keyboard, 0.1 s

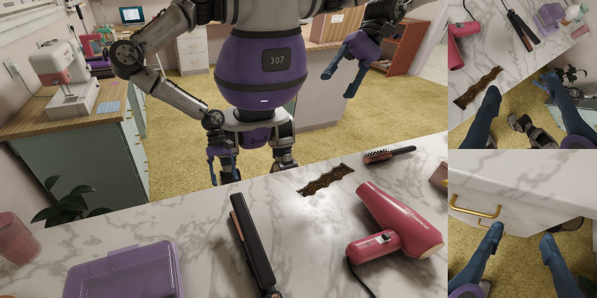R -15 558 551, 18 78 -60, -96 1 -27, 58. L 288 227 556, -54 70 -47, -81 -59 6, 70. Camera 694, -2 61 79, 100 3 0

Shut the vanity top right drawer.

R> a3 r15 w10 z33
